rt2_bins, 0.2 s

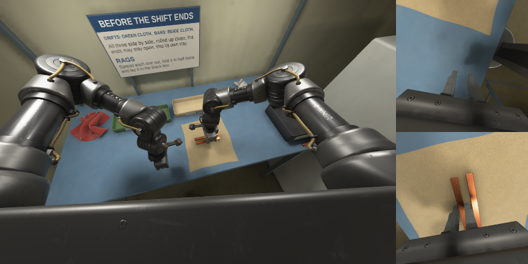R 479 -77 19, 0 0 -100, 98 19 0, 13. L 340 137 73, 0 0 -100, -98 -19 0, 25. Base. Head -3 57. Camera 120 -4 670, 54 -3 -84, -5 -100 0

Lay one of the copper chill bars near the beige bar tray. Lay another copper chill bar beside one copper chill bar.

0 128 128 126 128 128 128 239 128 128 128 128 128 128 198 128 128 128 128 128
